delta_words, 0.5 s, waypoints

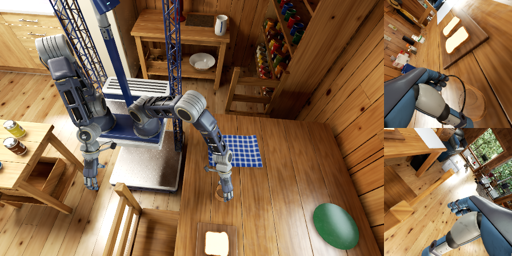R -389 847 343, 0 100 0, -9 0 -100, 81, tips 13 -10 103, 18 89 104, 3 90 105, -11 90 102. L 188 1036 347, 0 100 1, -29 -1 96, 79, tips 12 7 104, 18 -86 105, 3 -81 106, -10 -80 102. Camera 1116, 2 81 59, 100 -2 0

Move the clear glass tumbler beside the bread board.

R right 0 tipaway 0 L up 21 near 1 close 17t501477503i499513503m500505500r500501500
